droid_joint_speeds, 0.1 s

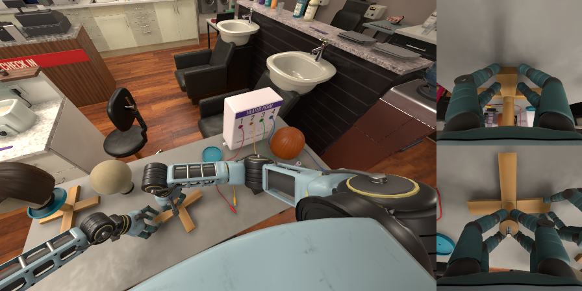R joints 41 3 -74 90 -140 98 155, 347 69 106, 0 0 -100, -20 98 0, 2, tips 19 -9 130, 19 9 130, -19 9 130, -19 -9 131. L joints 42 65 -92 112 -113 35 57, 328 178 26, 7 -43 -90, 98 18 -1, 28, tips 18 22 131, 19 -22 131, -19 -22 131, -19 23 131. Torso joints 818. Base. Camera 120 -27 710, 55 -23 -80, -38 -92 0

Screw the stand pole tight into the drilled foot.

[0.00, 0.00, 0.00, 0.00, 0.00, 0.00, 0.00, 0.59, 0.000, -0.232, 0.016, 0.000, 0.251, 0.026, 0.000, 0.250, 0.021, 0.000, -0.257, 0.026, 0.00, 0.00, 0.00, 0.00, 0.00, 0.00, 0.00, 0.74, 0.000, 0.000, 0.000, 0.000, 0.000, 0.000, 0.000, 0.000, 0.000, 0.000, 0.000, 0.000, 0.000, 0.000, 0.000, 0.00]
